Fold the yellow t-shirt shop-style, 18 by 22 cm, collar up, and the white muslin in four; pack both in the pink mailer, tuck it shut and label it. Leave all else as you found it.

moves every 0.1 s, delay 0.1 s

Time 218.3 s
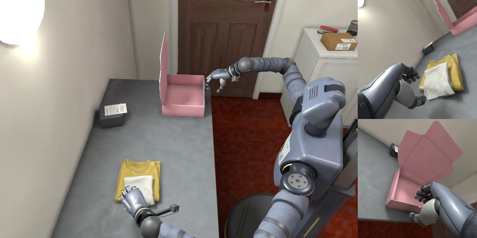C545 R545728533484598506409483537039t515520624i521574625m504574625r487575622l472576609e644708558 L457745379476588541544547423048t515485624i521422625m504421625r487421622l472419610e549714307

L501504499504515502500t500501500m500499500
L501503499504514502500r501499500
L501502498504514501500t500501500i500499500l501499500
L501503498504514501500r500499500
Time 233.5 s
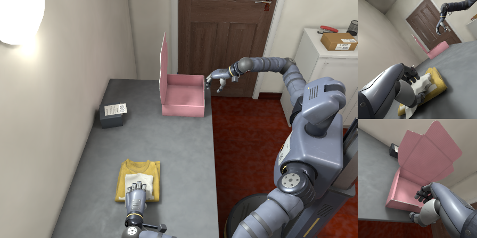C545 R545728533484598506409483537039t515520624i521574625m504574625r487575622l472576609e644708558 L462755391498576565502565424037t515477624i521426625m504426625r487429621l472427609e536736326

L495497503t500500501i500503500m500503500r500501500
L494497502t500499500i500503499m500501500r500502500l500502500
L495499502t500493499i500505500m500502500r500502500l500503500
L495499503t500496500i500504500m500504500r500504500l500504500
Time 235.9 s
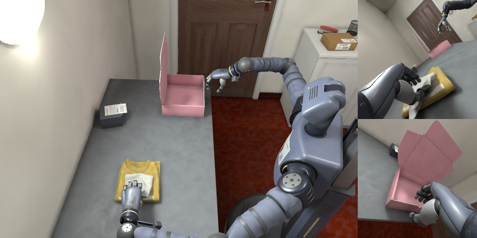C545 R545728533484598506409483537039t515520624i521574625m504574625r487575622l472576609e644708558 L458754393498576565502565424022t515472624i521435625m504435625r487435621l472433610e533735331

Lt500496500i500504500m500504500r500504500l501503500
L500501499t500497500i500503500m500504500
L501502499t500496500i500505500m500504500r500505500l500504500
L501502499t500496500i500504500m500504500
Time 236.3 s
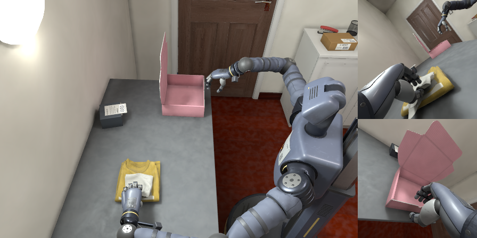C545 R545728533484598506409483537039t515520624i521574625m504574625r487575622l472576609e644708558 L458755393498576565502565424013t515467624i521439625m504438625r487441622l473439610e533735331

Li500504500m500504500
L500500499i500501500m500501500r500503500l500503500
Lt500494498i500504499m500501500r500504500l500504500
L501500500t499496500i500505500m500504500r500505500l500506500
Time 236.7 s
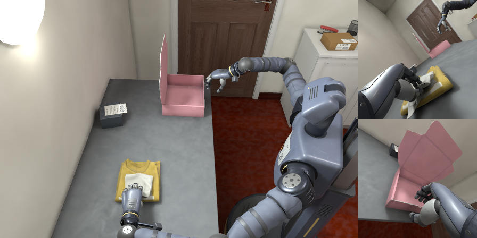C545 R545728533484598506409483537039t515520624i521574625m504574625r487575622l472576609e644708558 L459755392498576565502565424005t516463624i521444625m504443625r487444622l472442610e533735331

Lr500505500l500506500
Li500504500m500505500r500505500l501506499
Lt500496500i500506499m500505500r500504500
Lt500494500i500506499m500505500
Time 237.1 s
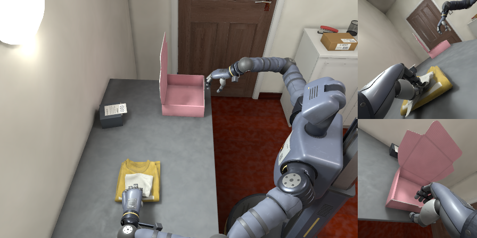C545 R545728533484598506409483537039t515520624i521574625m504574625r487575622l472576609e644708558 L459755392498576565502565424000t515461625i521447626m504446625r487450622l472449610e533735330

Lm500505500
Lt501493498m500502499
Lt502486495i499508497m500504498
Lt503479492i498512495m501506496
Lt503478492i498513495
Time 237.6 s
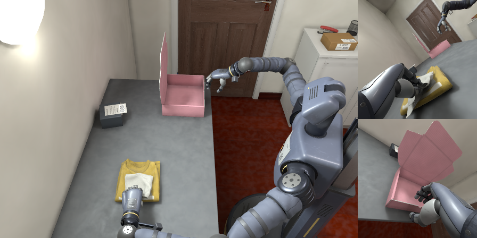C545 R545728533484598506409483537039t515520624i521574625m504574625r487575622l472576609e644708558 L459755392498576565502565424000t514461625i522449626m504449626r487453622l473451609e533735330

Lt503478492
Lm500506497
L501500501
Li498512495
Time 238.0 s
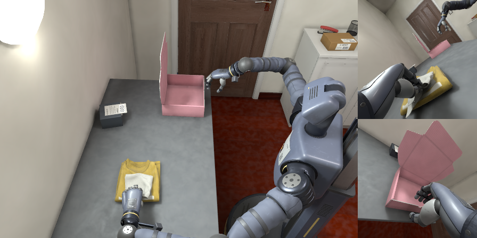C545 R545728533484598506409483537039t515520624i521574625m504574625r487575622l472576609e644708558 L459755392498576565502565424000t514460625i522449626m504449626r487453622l473451609e533735330

hold
hold
hold
hold
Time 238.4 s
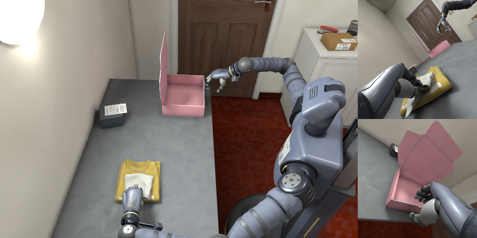C545 R545728533484598506409483537039t515520624i521574625m504574625r487575622l472576609e644708558 L459755393498576565502565424000t513460625i521451625m504450626r487453622l473451609e533735330

hold
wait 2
L501498502500501500500
L502496503500503500500
L503495504500504500500
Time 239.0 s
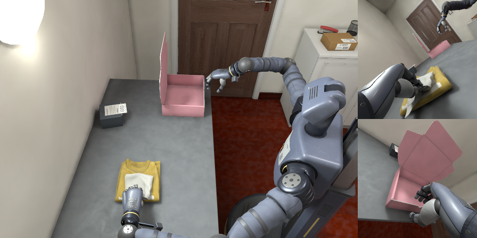C545 R545728533484598506409483537039t515520624i521574625m504574625r487575622l472576609e644708558 L459755393499576565501565424000t513460625i521451625m504450626r487453622l473451609e533735330

L502496505500504500500
L502496505500504500500
L502497505500504500500
L503499506499504500500
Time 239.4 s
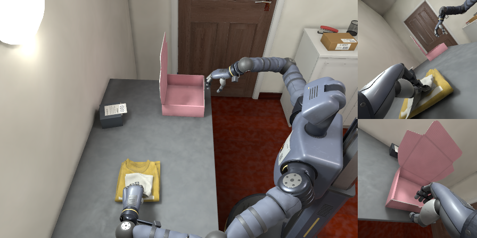C545 R545728533484598506409483537039t515520624i521574625m504574625r487575622l472576609e644708558 L460753395503576565497565424000t513460625i521451625m504450626r487453622l473451609e531734333

L502499507499504500500
L502500507499505500500
L502500507499505500500
L502500507499504500500
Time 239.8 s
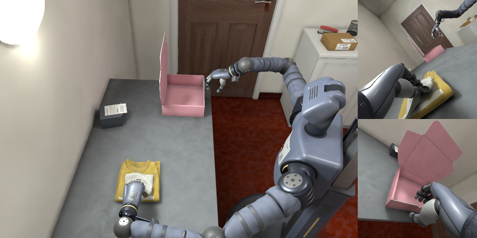C545 R545728533484598506409483537039t515520624i521574625m504574625r487575622l472576609e644708558 L461753397507577563491564424000t512460625i521451625m504450626r487453622l473451609e529733337

L502500506499504501500
L501499506498503501500
L501499506498503500500
hold
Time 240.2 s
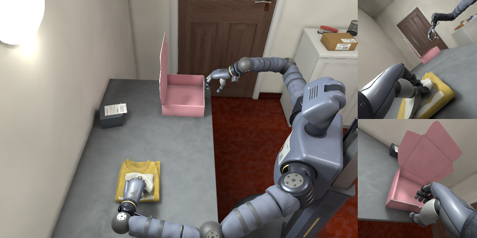C545 R545728533484598506409483537039t515520624i521574625m504574625r487575622l472576609e644708558 L462753400510578561486562423000t512460625i521451625m504449626r487453622l473451609e527732341

hold
hold
L500501500500499500500
L500503500500498500500
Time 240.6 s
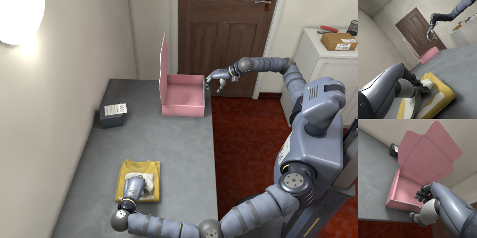C545 R545728533484598506409483537039t515520624i521574625m504574625r487575622l472576609e644708558 L462753401511579561485562423000t512460625i521451625m504449626r487453622l473451609e526732342

L500503500500497500500
L500503500500496500500
L501503501500496500500t504484495i499506498m501503498r500498500l499497501
L501502501501497500500t503493498i499500500m501500499r500496500l499495501e504500491
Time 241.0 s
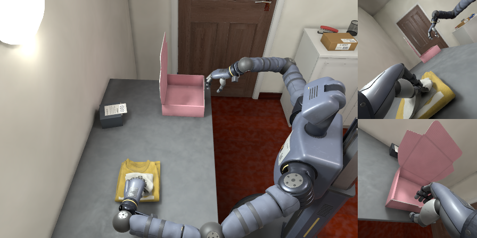C545 R545728533484599506409483537039t515520624i521574625m504574625r487575622l472576609e644708558 L462754401509579561489561422000t512460625i521451625m504449626r487453622l473451609e528734339

L500500502501498500500t503506499i500491500m500491499r500490500l500488500e503499494
L500499502500498500500t503501499i500496500m500498499r500495500l500495500
L501499503t503509499i500487499m500490500r500489500l500490500
L501498503t501504500i500494500m500497501r500496500l500497500
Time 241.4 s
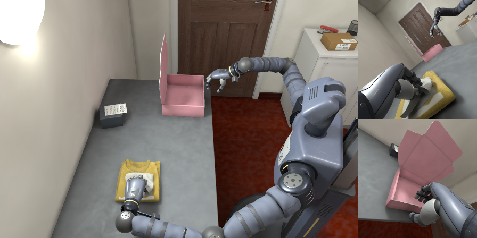C545 R545728533484599506409483537039t515520624i521574625m504574625r487575622l472576609e644708558 L462755402506578562492562422002t515462624i521446625m504444625r487445622l472442609e529734336

L500498502500499500500t500510500i500489500m500490500r500491500l500491500
L500498501500498500500t500504500i500497500m500497500r500496500l500496500
L500498497500497501500t500507500i500493500m500493500r500492500l500492500
L501498493500497501500t500503500i500498500m500497500r500496500l501496500
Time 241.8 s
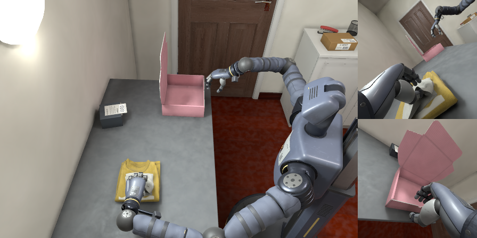C545 R545728533484599506409483537039t515520624i521574625m504574625r487575622l472576609e644708558 L462754403505579562493562422020t515470624i521435625m504436625r487437622l472434610e530734335

L501499491500498500500t500506500i500494500m500494500r500493500l501493500
L500499491500498499500t500503500i500497500m500497500r500497500l500497500
L499499490500497500500t500506500i500495500m500495500r500495500l500495500
L499499490
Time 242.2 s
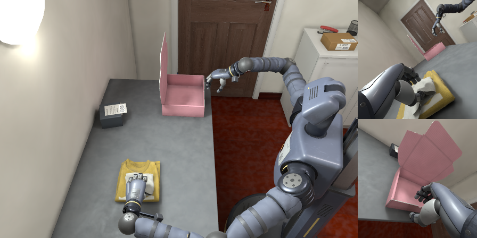C545 R545728533484598506409483537039t515520624i521574625m504574625r487575622l472576609e644708558 L462753400503579562496562421030t515475624i521430625m504430625r487430622l473428610e532734332

L499499493500499500500r500497500
hold
hold
hold
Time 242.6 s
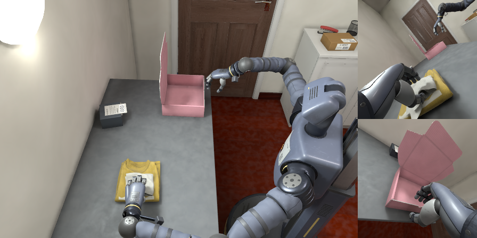C545 R545728533484598506409483537039t515520624i521574625m504574625r487575622l472576609e644708558 L462753397501579562498562421037t515479624i521427625m504427625r487426622l473425610e533734330

L499500501
L497500501
L496500501500499500500
L496500501i500499500m500499500l500499500
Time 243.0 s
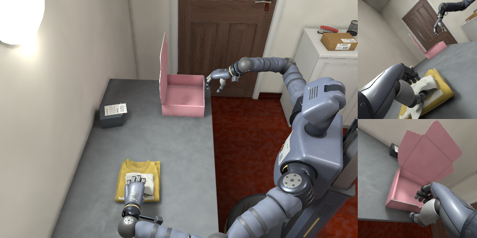C545 R545728533484598506409483537039t515520624i521574625m504574625r487575622l472576609e644708558 L461753397501579562498562421037t515479624i521427625m504427625r487426622l473425610e532734331

L496500500500499500500
L495500500t500501500i500499500m500499500r500499500l500498500
L495499500500499500500i500499500m500499500
L496499500500499500500t500502500i500498500m500498500r500498500
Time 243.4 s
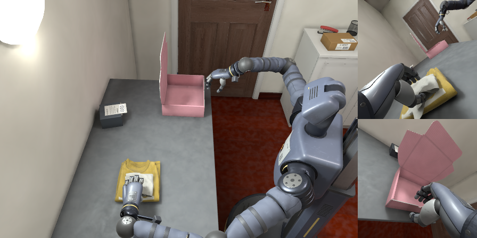C545 R545728533484598506409483537039t515520624i521574625m504574625r487575622l472576609e644708558 L459753397500579562499562421039t515480624i521426625m504426625r487426622l473423610e531734332

L496500499500499500500
L497500499
hold
hold
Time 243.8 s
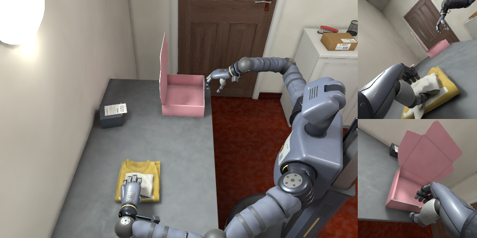C545 R545728533484598506409483537039t515520624i521574625m504574625r487575622l472576609e644708558 L457753397500579562500562421042t515481624i521425625m504424625r487424622l473423610e531733334

L500499500
hold
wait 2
L502500501t500499500i500501500m500501500r500501500
L505500501499500500500r500503500l500502500
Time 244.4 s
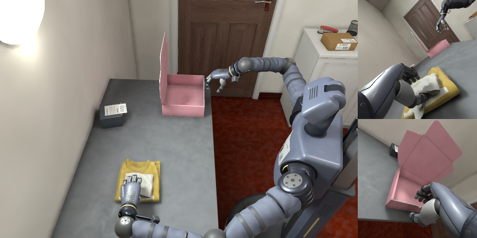C545 R545728533484599506409483537039t515520624i521574625m504574625r487575622l472576609e644708558 L457753397500579562500562421042t515481624i521425625m504424625r487424622l473423610e530733334

L506501501498501500500t500495500i500503500m500502500r500506500l500505500
L506501502497501500500t500497500i500503500m500504500r500503500l500502500
L505501503496501500500t500497500m500502500r500504500l500504500
L504501504495501500500t501492499i500505499m500503499r500504500l500504500
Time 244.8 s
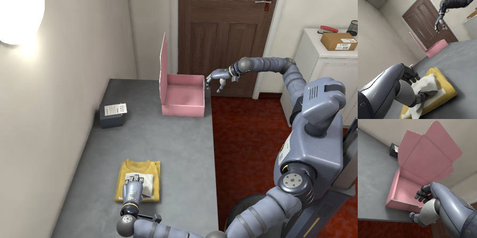C545 R545728533484598506409483537039t515520624i521574625m504574625r487575622l472576609e644708558 L460753397500580560499560420036t515478624i521427625m504427625r487429622l473426610e532733332

L504501505494502500500t500499500i500501500m500501500l500505500
L503501506492503501500t500496499i500503499m500502499r500503500l500504500
L503500507491502501500t499500500i500502500m500503500r501500500l500501500
L502501507491502500500t500499500i500501500m500501500r500501500l500501500
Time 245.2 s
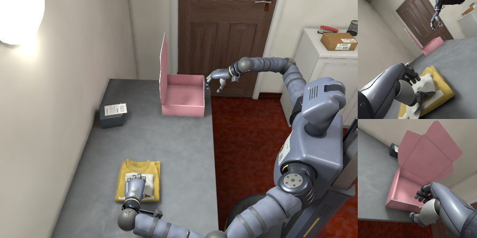C545 R545728533484598506409483537039t515520624i521574625m504574625r487575622l472576609e644708558 L461754399501586552497552414030t515474624i521430625m504429625r487433622l473431610e531731332

L501501505492502500500t500494499i500502500m500501500
L500501505492501501500t500498501i500503501m500504501r500502500l500501500
L500500504492501501500
L501501504493501501500t500500501i500503500m500504500l500502500
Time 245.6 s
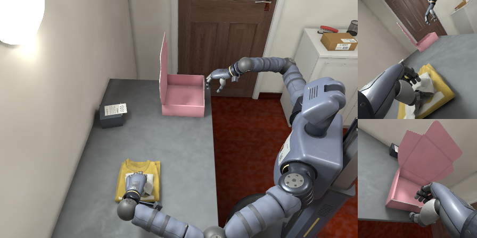C545 R545728533484599506409483537039t515520624i521574625m504574625r487575622l472576609e644708558 L462755401502592540494540409023t515470623i521433625m504432625r487434622l472432610e529729334

L501500504494501501500t500495499i500503499r500505500l500505500
L500500503494501500500t500499500i500502500r500501500l500501500e496491504
L500500502m500501500
L500500501499500500500
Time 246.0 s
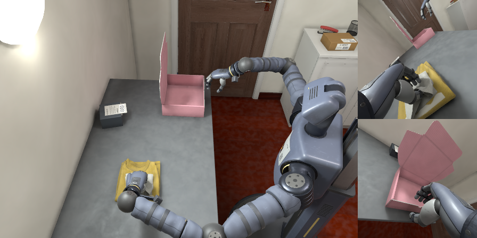C545 R545728533484598506409483537039t515520624i521574625m504574625r487575622l472576609e644708558 L462755403502595530492530405018t515468624i521436625m504435625r488438622l472436610e527726336

hold
hold
hold
hold
L500501500494500501500
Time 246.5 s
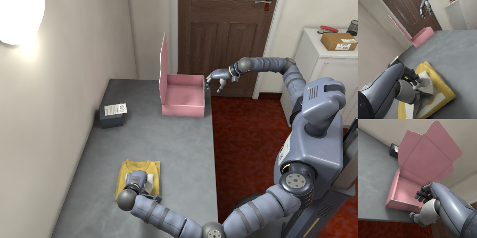C545 R545728533484598506409483537039t515520624i521574625m504574625r487575622l472576609e644708558 L462755403502596529492530405019t515470624i521437626m504436625r488436622l472434610e527725336

L500502501488500501500
L501502503485500501500
L501502503485500501500
L500501503485500502500
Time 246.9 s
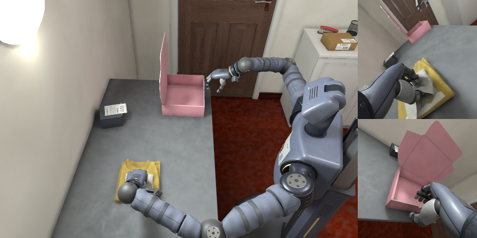C545 R545728533484598506409483537039t515520624i521574625m504574625r487575622l472576609e644708558 L462756403501599515492515401019t515470624i521437626m504436625r488436622l472434610e526723338

L500501502487500502500t500501500i500499500m500499500r500499500l500499500
L500501501491500501500
Lt500504500i500496500m500496500r500496500l500497500
L500500498t500503500m500497500
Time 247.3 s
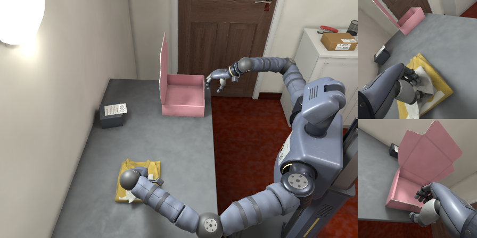C545 R545728533484598506409483537039t515520624i521574625m504574625r487575622l472576609e644708558 L462757403499600496492496400020t515471624i521436626m504436625r488435622l472433610e524719342

L500500497501500500500t500503500i500497500m500497500r500497500l500497500
L500500496t500504500i500496500m500496500r500496500l500496500
L500500496501500500500m500497500
L500500497t500505500i500495500m500495500r500495500l500495500
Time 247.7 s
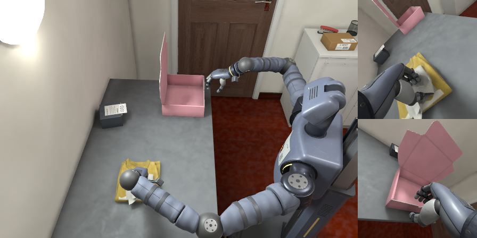C545 R545728533484598506409483537039t515520624i521574625m504574625r487575622l472576609e644708558 L462757402499600496492496400028t515474624i521432626m504432625r488431622l472429610e524719342

L500500497501500500500i500497500m500497500r500497500
L500500497t500506500i500495500m500495500r500495500l500494499
L500500497t500503500i500497500m500497500r500497500l500497499
L500500496501500500500t500506500i500494500m500494500r500494500l500494500
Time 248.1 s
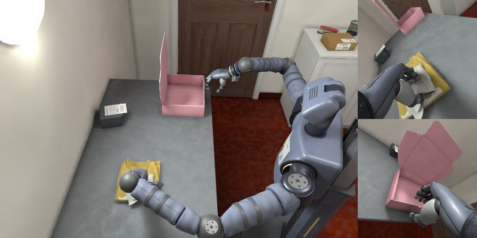C545 R545728533484598506409483537039t515520624i521574625m504574625r487575622l472576609e644708558 L462757400499600498492498400038t515480624i521427626m504427625r488426622l472424609e524719340

L499500496t500503500i500497500m500497500r500497500l500498500
L499500496t500507500i500494500m500494500r500494500l500494500
L500500497t500503500i500497500m500498500r500498500l500498500
L500500496501500500500t500507500i500493500m500494500r500494500l500493500
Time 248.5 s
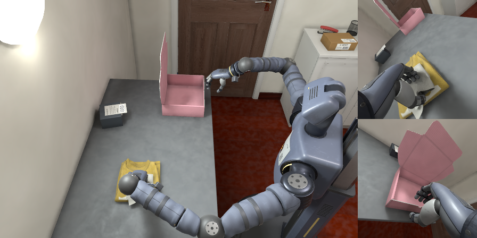C545 R545728533484598506409483537039t515520624i521574625m504574625r487575622l472576609e644708558 L461757399499600499492499400049t515485624i521421626m504421625r488421622l472419609e525720340

L500500496t501503500i500497500m500497500r500497500l500497500
L500500496t501507500i500493500m500493500r500493500l500494499
L500500497t500503500i500497500m500497500r500497500l500498500
L500500498t500505500i500496500m500495500r500495500l500496499
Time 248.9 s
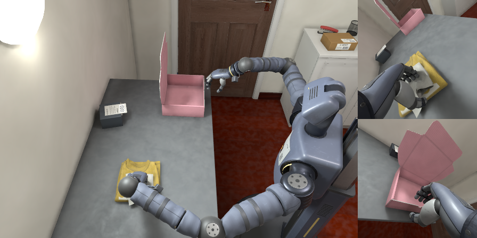C545 R545728533484598506409483537039t515520624i521574625m504574625r487575622l472576609e644708558 L461757397499600500492500400061t515491625i521415626m504415625r488415622l472413609e525720339

L500500499501500499500
Ll501499500
L500500500l501501501
Ll501500500
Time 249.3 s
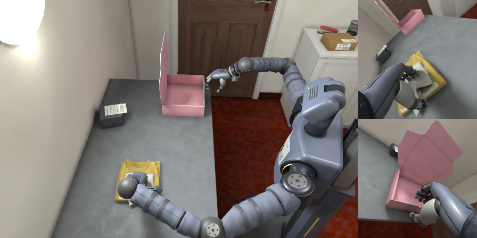C545 R545728533484598506409483537039t515520624i521574625m504574625r487575622l472576609e644708558 L461757397500600500492500400069t515495625i521412626m504411625r488410622l472409608e525720338

hold
Ll500499500
L500498499502500500500
L500497499504500500500
L500496498507499500500
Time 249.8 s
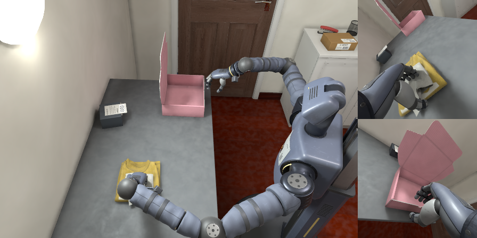C545 R545728533484599506409483537039t515520624i521574625m504574625r487575622l472576609e644708558 L461756397500600503492503400070t515496625i521411626m504411625r488410622l473409609e525720338

L499496496510498499500i500499500r500502500l499501500
L498495494511499499500r500500499l499499500
L497495492510499499500r500502500l499500500
L497496491509499500500t500495500i500502500m500501500r500499500l500497499
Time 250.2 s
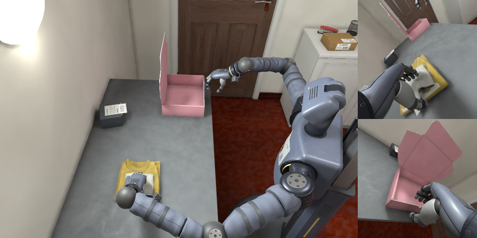C545 R545728533484598506409483537039t515520624i521574625m504574625r487575622l472576609e644708558 L461754395501599517494517402070t515496625i521411626m504411625r488411621l473411609e527722335

L496497490510499500500t500499500i500501500r500500501
L495498490511498499500t500496500m500502500l500498499
L495499491511498499500t500501500i500499500m501500500r500501500
L495501493510499499500i500500499m501500500e503502498
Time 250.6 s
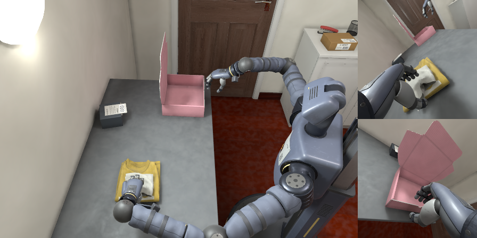C545 R545728533484598506409483537039t515520624i521574625m504574625r487575622l472576609e644708558 L459753392501595532496532405066t515493625i521412626m504412625r488411622l473411609e529725333

L495502494510499500500i500501500m500501500l499498500e500503500
L494504494510498500500m499500500
L493507495510498499500m499501500
L493508496509498500500
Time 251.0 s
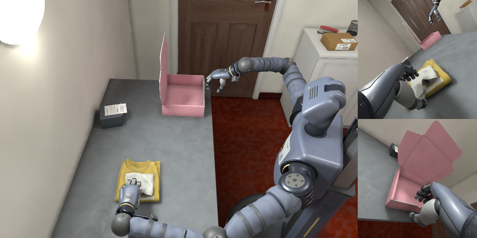C545 R545728533484598506409483537039t515520624i521574625m504574625r487575622l472576609e644708558 L456754389500589546499546411067t515494625i521412626m504412625r488412622l472410609e529727333

L493510497508498500500
L493510497508498500500
L494510498507498500500
hold
